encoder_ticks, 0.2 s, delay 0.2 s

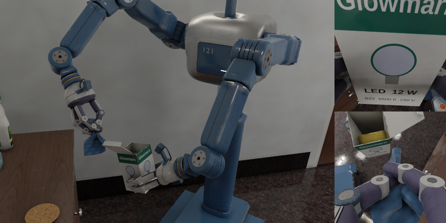R joints 127 15 77 39 -58 -25, 644 -185 258, 10 66 -75, 98 -19 -3, 0, tips 0 2 143, 12 0 146, -12 16 144. L joints 102 -7 63 75 -62 -46, 627 -34 131, -1 -85 -53, -100 0 1, 66, tips 0 43 145, 12 -40 147, -12 -40 146. Torso joints 802. Camera 1254 378 677, -81 -43 -40, -49 87 4
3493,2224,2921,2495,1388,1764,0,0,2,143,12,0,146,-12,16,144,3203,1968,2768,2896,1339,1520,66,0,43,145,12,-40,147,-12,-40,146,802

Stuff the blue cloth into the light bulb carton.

3495,2066,2795,2403,1216,1913,0,0,13,136,12,-13,140,-12,11,143,3203,1967,2767,2897,1340,1520,51,0,38,145,12,-34,146,-12,-35,146,802
